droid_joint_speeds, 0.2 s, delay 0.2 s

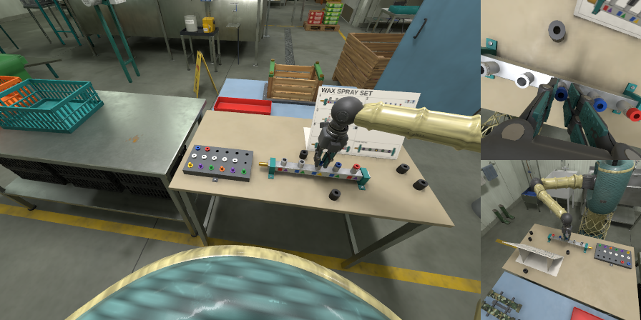R joints 104 55 71 116 94 79 -121, 665 -241 70, 0 1 -100, 0 -100 -1, 22. Torso joints 641. Base. Camera 128 11 618, 66 10 -74, 15 -99 0

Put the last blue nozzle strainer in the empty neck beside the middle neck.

[0.02, 0.00, 0.01, 0.00, 0.02, 0.01, -0.01, 0.69, 0.001, 0.000, 0.000, 0.00]
